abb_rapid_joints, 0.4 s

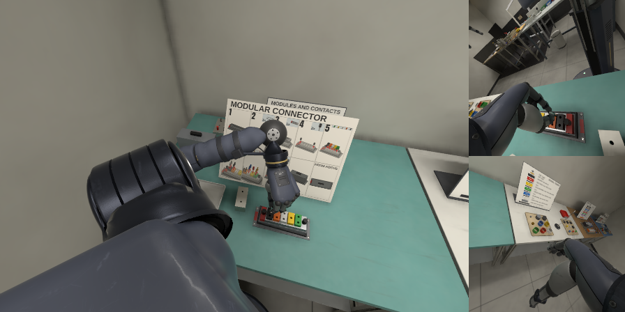R joints 19 123 -17 132 93 -43 42, 408 -364 337, 0 0 -100, 100 0 0, 96, tips 15 -12 123, 21 106 124, 4 106 125, -13 107 122, -28 104 102. L joints 3 46 -6 120 89 -98 -69, 329 239 106, -2 -4 -100, 26 96 -5, 0, tips 16 -37 124, 16 -55 126, 7 -44 66, -10 -42 59, -22 -41 53. Torso joints 737. Base. Head 59 49. Camera 90 67 646, 34 56 -75, 85 -52 0
T_ROB_R: MoveAbsJ [19.3,123.3,-16.6,132.5,92.9,-42.6,41.6], vmax, fine, tool0;
T_ROB_R: g_MoveTo 96.0;
T_ROB_R: Set_thumb [14.9,-12.0,123.1];
T_ROB_R: Set_index [21.1,105.6,124.2];
T_ROB_R: Set_middle [3.9,106.2,125.3];
T_ROB_R: Set_ring [-12.5,106.7,121.6];
T_ROB_R: Set_little [-28.2,104.4,102.2];
T_ROB_L: MoveAbsJ [2.8,45.7,-5.6,119.5,88.9,-98.4,-69.4], vmax, fine, tool0;
T_ROB_L: g_MoveTo 0.0;
T_ROB_L: Set_thumb [15.6,-36.5,123.9];
T_ROB_L: Set_index [16.5,-54.9,125.6];
T_ROB_L: Set_middle [6.7,-44.2,66.0];
T_ROB_L: Set_ring [-10.4,-41.6,58.8];
T_ROB_L: Set_little [-21.5,-40.6,53.1];
Set_torso [737.5];
Set_base [0.0,0.0,0.0];
Set_head [58.7,48.8];

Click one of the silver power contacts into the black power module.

T_ROB_L: MoveAbsJ [1.8,45.2,-6.4,117.6,88.1,-97.6,-71.5], vmax, fine, tool0;
T_ROB_L: Set_thumb [15.5,-42.4,122.0];
T_ROB_L: Set_index [17.2,-49.5,124.0];
T_ROB_L: Set_middle [6.7,-44.4,66.5];
T_ROB_L: Set_ring [-10.5,-41.6,59.1];
T_ROB_L: Set_little [-21.1,-41.1,52.6];
Set_base [0.2,0.0,0.0];
